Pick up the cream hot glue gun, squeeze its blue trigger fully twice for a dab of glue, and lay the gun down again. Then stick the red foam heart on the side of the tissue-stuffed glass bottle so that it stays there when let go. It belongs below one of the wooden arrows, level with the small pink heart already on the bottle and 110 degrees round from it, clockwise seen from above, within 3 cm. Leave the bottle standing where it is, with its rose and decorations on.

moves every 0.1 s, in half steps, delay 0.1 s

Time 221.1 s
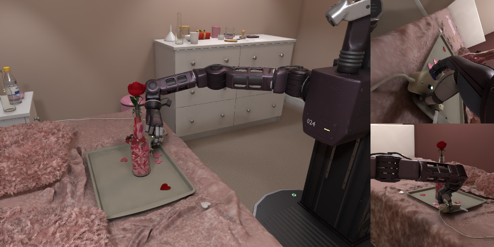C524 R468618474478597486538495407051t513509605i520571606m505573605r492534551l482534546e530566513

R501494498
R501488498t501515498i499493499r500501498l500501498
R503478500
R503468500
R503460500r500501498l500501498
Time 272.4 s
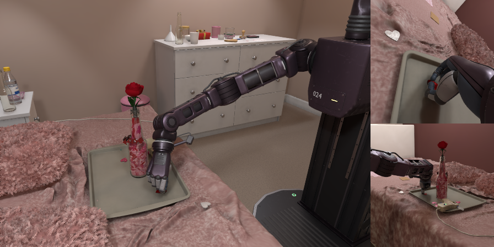C524 R483625406500600498485498401000t515533587i516544587m506538553r491535547l482535543e534569472

hold
Rt499495503i499504504m500499502r500500502l500500501
Rt500498502m500499507r500498506l500498505
Rt500498502
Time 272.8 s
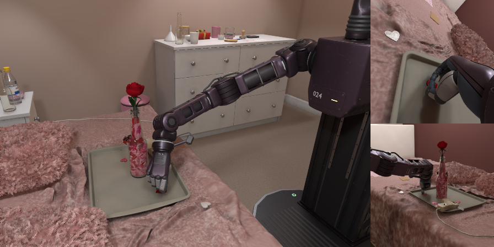C524 R483625406500600498485498401000t515531589i516546591m506537555r491535549l482534545e534569472

hold
Rr500500502
Rm499500502r500500502l501500501
Rl501500501
R503496500502504501500t500494500i499506500m500500502r500500502l501500501
R503488500502516501500t499484501i498516500l500500501
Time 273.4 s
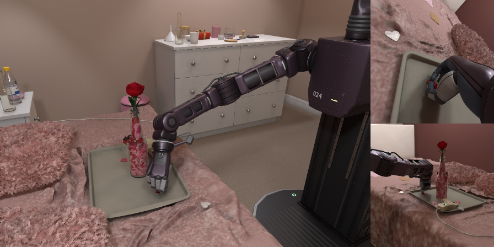C524 R483625406500600498485498401000t515531590i515548592m505537561r491534554l482533549e534569472

R506482499502530504500m500500501l500500501
R510476500502538504500t499490500m500500501
R511476499500540503500e489484542
R510474498500540503500
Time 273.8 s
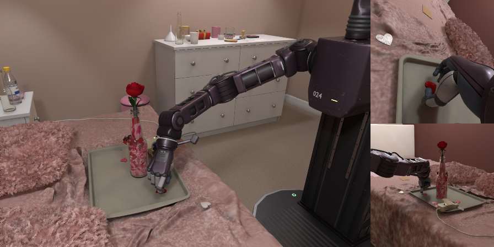C524 R484622406498600500465499406022t514516591i514563592m505537562r491534555l482533550e532568481

R508476499500540503500
R506482499500540500500
R504484498498542499500
R504488498498542499500
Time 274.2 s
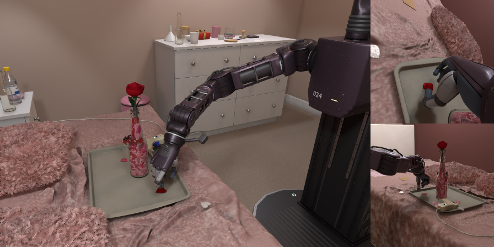C524 R485618406497600501441499419022t514515591i513563592m505537562r491534555l482533550e531566484

R504488498496540499500
R503490500496540499500
R501490498496540499500
R501492498498540499500
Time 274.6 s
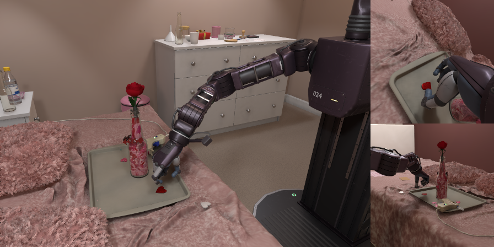C524 R485616406497600499421497438022t514515591i513563592m505537562r491534555l482533550e531567483

R503492500498540499500
R502492501498540499500
R503492500496540499500
R501492498496540499500e502498481
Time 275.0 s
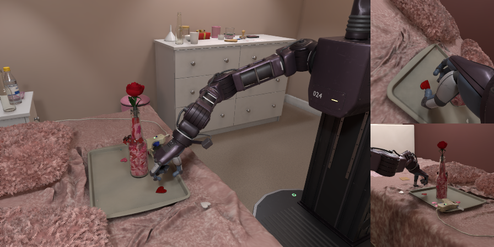C524 R485614406498600498408497462022t514515591i513563592m505537562r491534555l482533550e532568479

R503492500497540500500e500494477
R500492500498540499500e499486473
R499494502498540499500e499482473
R500492500498540499500e500480472
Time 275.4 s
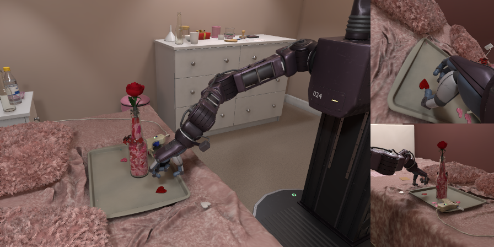C524 R485613406498600496401498489022t514515591i513563592m505537562r491534555l482533550e532566475

R500492500498540499500e499476469
R500492500497540500500e495460468
R499494502497540500500e494444467
R497492503499540502500e497440462
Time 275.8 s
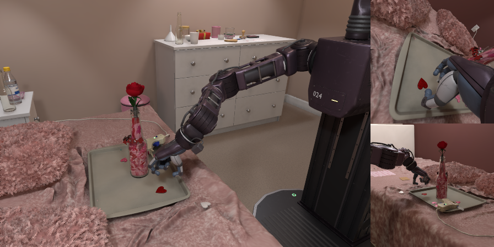C524 R485612406497600495401498517022t514515591i513563592m505537562r491534555l482533550e531558468

R496492505499540502500e502446456
R496492505500540500500e509456453
R495492503500540500500e515466450
R495494503499540502500e517474450
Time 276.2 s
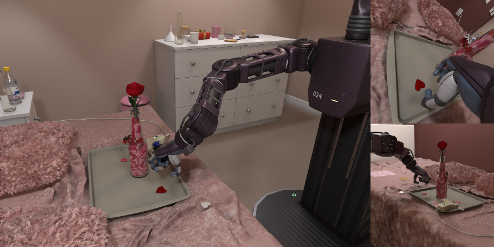C524 R484611407496600495410498543022t514515591i513563592m505537562r491534555l482533550e532549459

R495494503499540502500e521480448
R496494505499540502500e526484449
R497494503499536502500
R499494502499524502500
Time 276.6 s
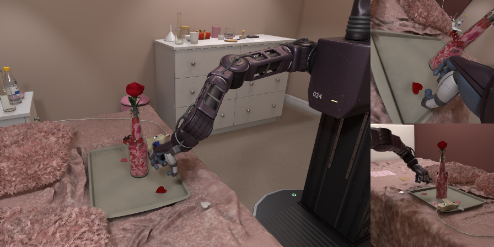C524 R482610408493600495425498566022t514515591i513563592m505537562r491534555l482533550e537546450

hold
hold
hold
hold
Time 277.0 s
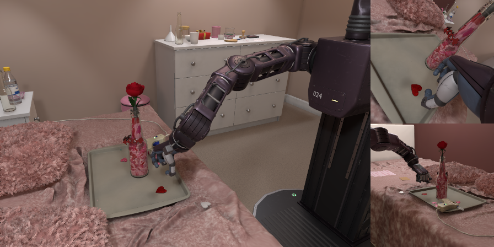C524 R482610408493600495430498571022t514515591i513563592m505537562r491534555l482533550e538546448

hold
R501500498
R501508498e502506494
R503524500e501520496
R503540500e501536498
R502550501e501550498
